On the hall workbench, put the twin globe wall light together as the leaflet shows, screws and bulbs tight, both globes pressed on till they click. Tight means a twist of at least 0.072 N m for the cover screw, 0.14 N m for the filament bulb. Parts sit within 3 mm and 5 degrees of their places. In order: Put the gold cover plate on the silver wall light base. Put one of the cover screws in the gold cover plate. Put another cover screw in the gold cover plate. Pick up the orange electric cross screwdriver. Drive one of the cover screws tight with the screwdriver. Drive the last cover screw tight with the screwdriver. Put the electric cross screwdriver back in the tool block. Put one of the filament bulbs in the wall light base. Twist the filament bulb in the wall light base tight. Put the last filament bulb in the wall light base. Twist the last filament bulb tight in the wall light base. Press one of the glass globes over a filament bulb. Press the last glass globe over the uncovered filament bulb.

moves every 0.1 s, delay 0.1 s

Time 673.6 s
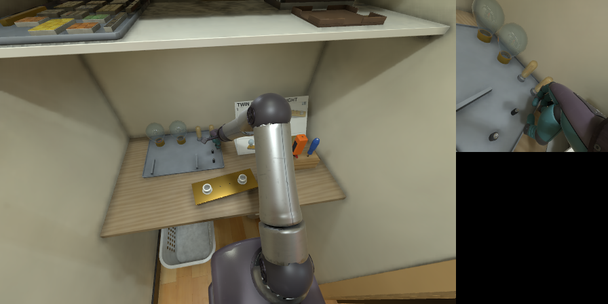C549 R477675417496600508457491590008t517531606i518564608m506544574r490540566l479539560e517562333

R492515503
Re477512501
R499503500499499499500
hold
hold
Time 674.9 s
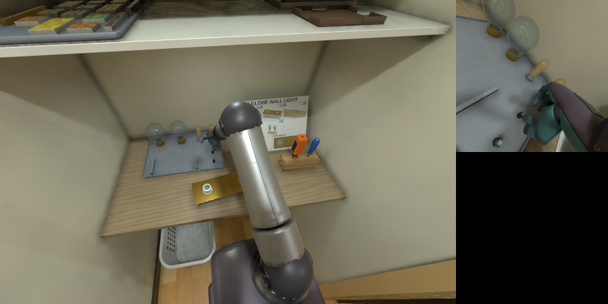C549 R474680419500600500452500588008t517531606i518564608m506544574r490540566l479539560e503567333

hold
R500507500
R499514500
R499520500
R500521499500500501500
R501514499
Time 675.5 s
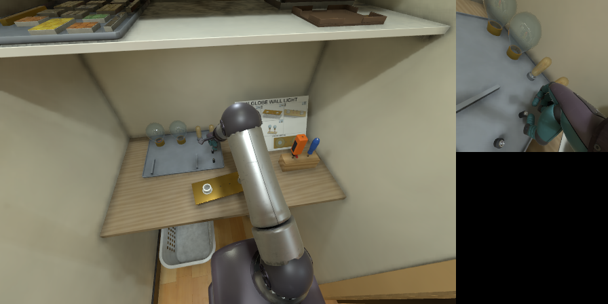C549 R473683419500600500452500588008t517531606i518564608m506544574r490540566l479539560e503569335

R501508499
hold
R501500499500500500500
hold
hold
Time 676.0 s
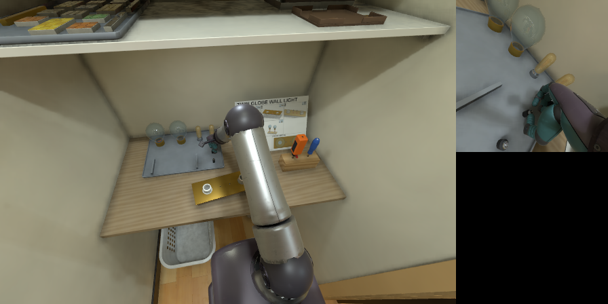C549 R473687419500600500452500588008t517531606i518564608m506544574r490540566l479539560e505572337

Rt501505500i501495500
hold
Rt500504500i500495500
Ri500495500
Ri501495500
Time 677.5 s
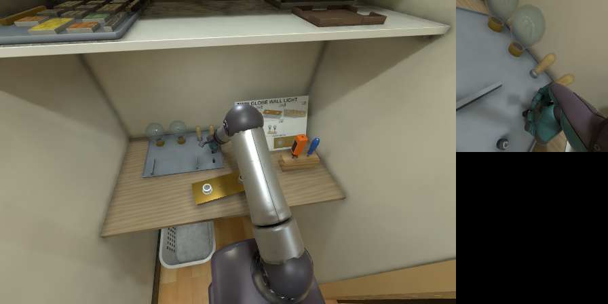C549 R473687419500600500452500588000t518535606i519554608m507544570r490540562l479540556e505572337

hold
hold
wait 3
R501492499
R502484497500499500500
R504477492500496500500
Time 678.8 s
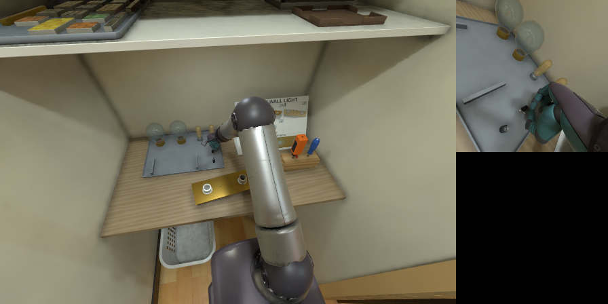C549 R476678412500600500445500583000t518538605i520551607m507544569r490541561l479540555e512563332

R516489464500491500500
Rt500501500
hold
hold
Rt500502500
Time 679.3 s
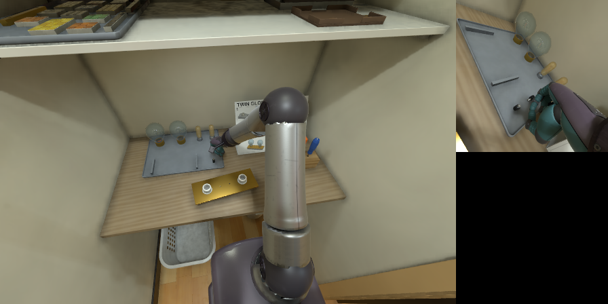C549 R481674400500600500436500577000t517538605i520551607m507544568r490541561l479540555e525556328

hold
R498498500500507500500t501500500i499501500m500500501
R493498502500515500500t500496500i499506500m500499503r500500502l500500502
R489501504500523500500t500492501i498511501m500499504r500499503
R487508505500527500500i499511501m500499504r500498503
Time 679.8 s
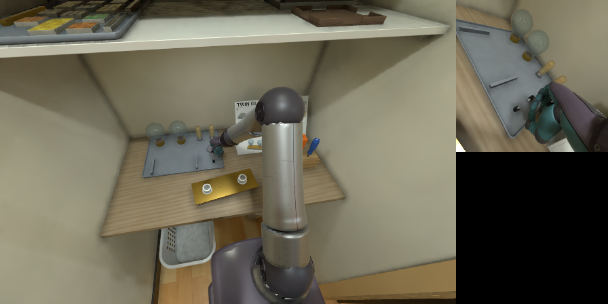C549 R480674400500600500443500582000t518537606i519554607m507543570r490541562l479540556e523555327

R488513504500525500500m500500502r500500502l500500502
R491517503501519500500t500498500m500500502r500500502
R496514502501512500500m500501502
Rl500499501
hold
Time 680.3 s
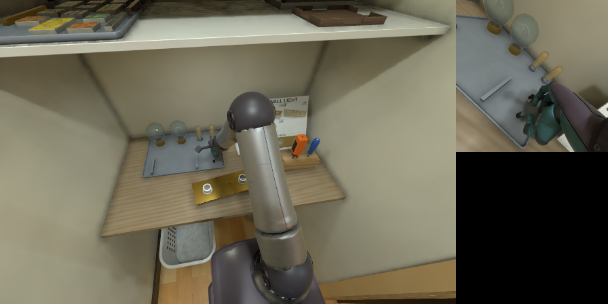C549 R477679402500600500467500594008t517531606i518564608m507543574r490540566l478540558e508557326

hold
hold
hold
hold
R499507499
R498515498
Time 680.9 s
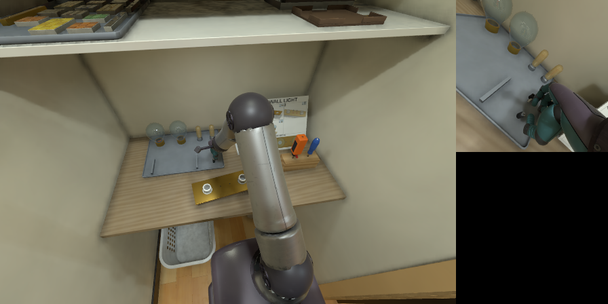C549 R476680402500600500468500595008t517531606i518564608m507544574r490540566l478539559e507558326

R498521498
R499521499
R500515499
hold
hold
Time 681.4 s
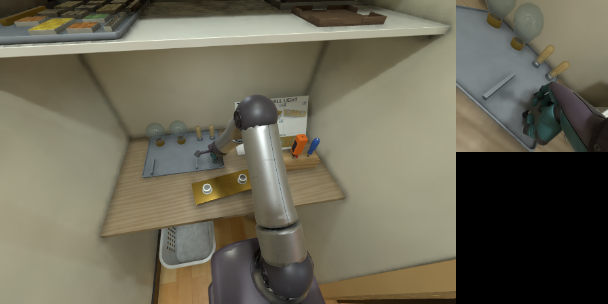C549 R475687401500600500468500595008t517531606i518564608m507544574r490540566l478539559e512562332

hold
hold
Rt500505500i500494500
hold
Ri500494500
Ri501494499
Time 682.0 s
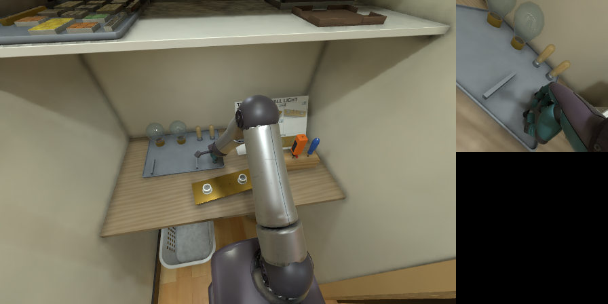C549 R475687401500600500468500595003t517534606i518559608m507544574r490540566l478539559e513563333

Rt500501500i501494500
Rt500501500i501495500
Rt500499499i500499499
Rt500501498i500499498m500500498r500501498l501500499
Rm500500497l501500498
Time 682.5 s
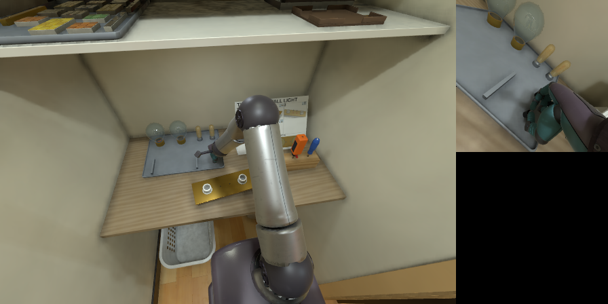C549 R475687401500600500468500595000t517534606i519554608m507544574r490540566l478539559e513563333

Rt500503499i500497499m500500497r500500497l501500497
Rm500500497r500500497
Rm500500497l500501498
Rr499501498
Rt501503499
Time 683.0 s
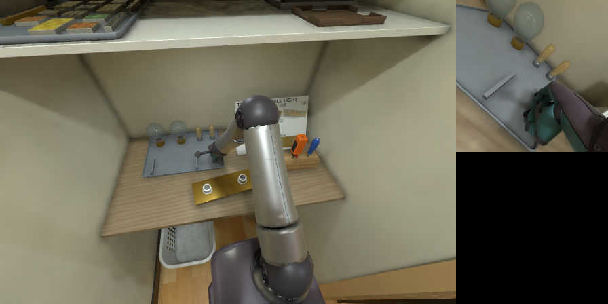C549 R475687401500600500468500595000t517535606i519554608m507544570r490540562l479540556e513563333

hold
hold
hold
hold
R501492499
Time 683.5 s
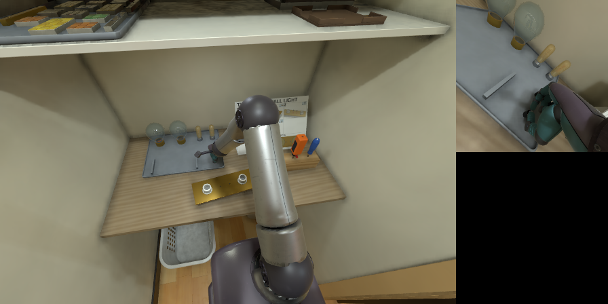C549 R475687401500600500468500595000t518535607i519554608m507544569r490541561l479540555e513563333

R501485499
R501477497
R502474495
R504475487
R507478478
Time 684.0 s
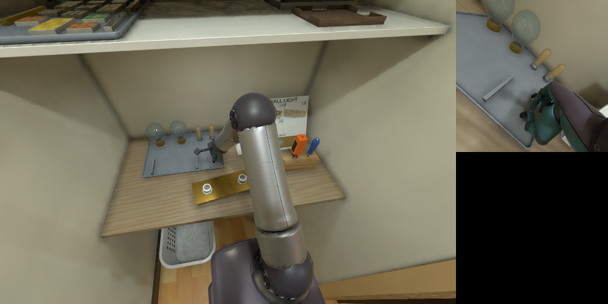C549 R476681401500600500468500595000t518535607i519554608m507544569r490541561l479540555e509559328

R510481467
R512483458
R515485449e535476480
R516487442e537477478
R517490439e536480478
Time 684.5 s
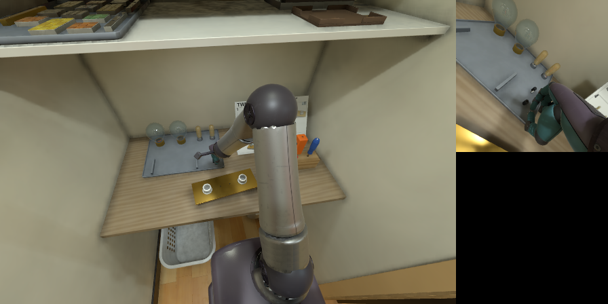C549 R479674387500600500468500595000t518535607i519554608m507544569r490541561l479540555e516550320

R516493440e531483478
R515498445e526488483
R514504451e521494490
R511510461e517500501
R508515470e514506509
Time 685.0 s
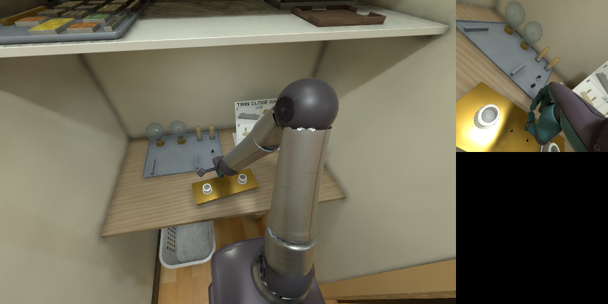C549 R485673366500600501468499595000t518535607i519554608m507544569r490541561l479540555e528544313

R505516480e510510514
R503515488e507511515
R502510494e504508511
Re502504507
hold
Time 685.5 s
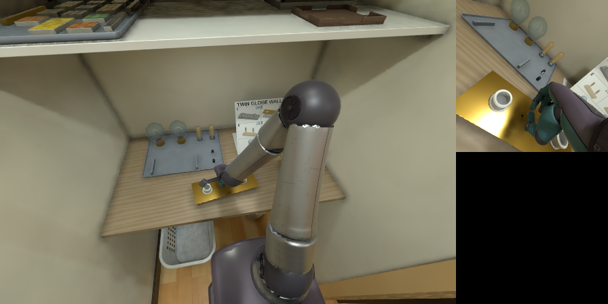C549 R486678359500600500468500595000t518535607i519554608m507544569r490541561l479540555e532547317

hold
hold
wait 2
R501506498
R500512497
R500515496
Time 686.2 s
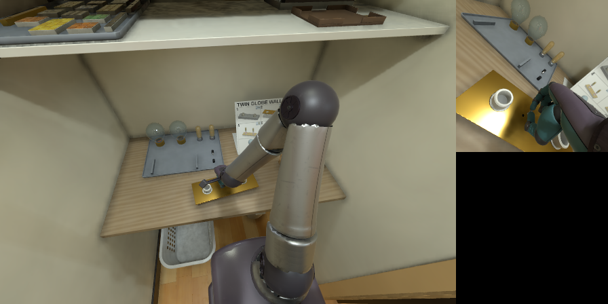C549 R486679359500600500468500595000t518535607i519554608m507544569r490541561l479540555e532547318

R500514497
R501512498
R501511498
R501508499
hold
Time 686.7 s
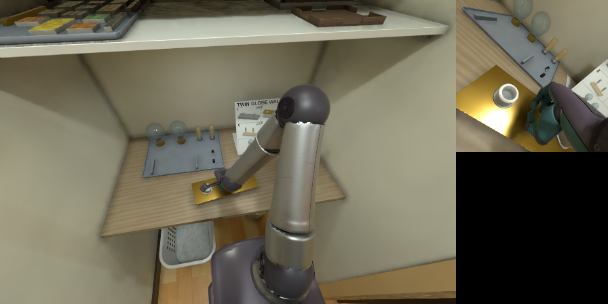C549 R486685358500600500468500595000t518535607i519554608m507544569r490541561l479540555e533552324

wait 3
Rt500501500i500498499
Rt500499500i500499500
Rt500498500i500502500
Rt500495500i499505500
Rt500493501i499511499m500500501r500500501l500500501
Rt500497500i499508499m500500502r500500502l500500502
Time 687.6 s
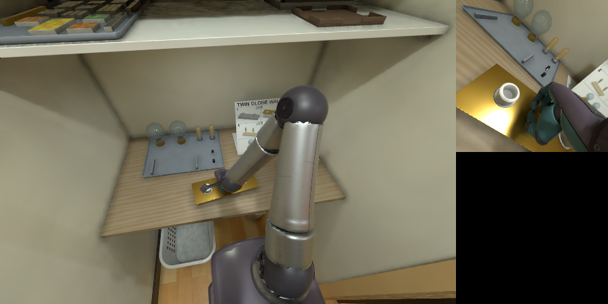C549 R486685358500600500468500595002t518533606i519556609m507544569r490541561l479540555e533553325

hold
Rm499500504r500500502l500500502
Rt500501500r500500502
Rr500500502
Rr500500502
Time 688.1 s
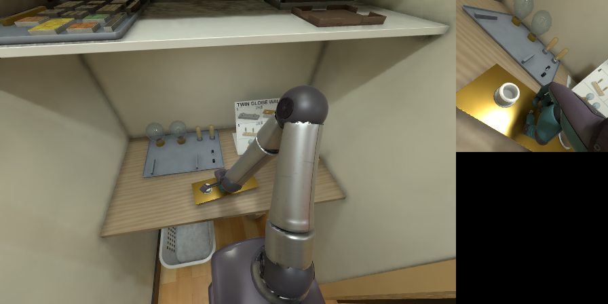C549 R486685358500600500468500595009t518530607i518564608m506544573r490541564l478540558e533553325

Rm500500501l501499501
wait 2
R501491500500499500500l500499501
R500483501500497500500
R499479506500493500500
R498482512500488500500
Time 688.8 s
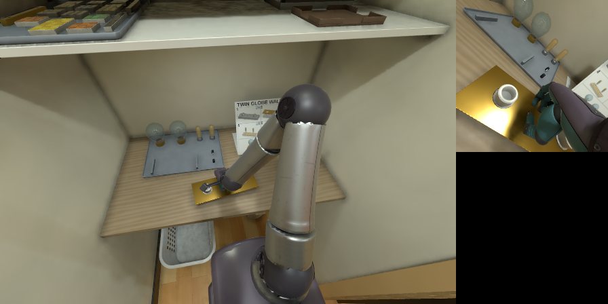C549 R486683358500600500466500594008t518530607i518564608m506543574r490541566l478539560e533552323

R494489526500481500500
R491496540500474500500
R487501557500467500500
R485504569500462500500
R484505578500459500500
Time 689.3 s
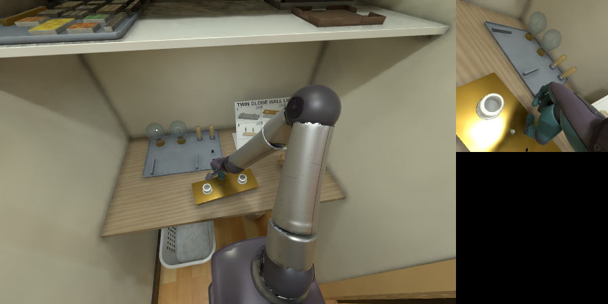C549 R482680372500600500440500580008t518530607i518564608m506543574r490541566l478539560e537552323

R484504581500458500500e521556544
R484502582500458501500e512562545
R485500579501459501500e501567544
R487501567501463501500
R490503552501468501500
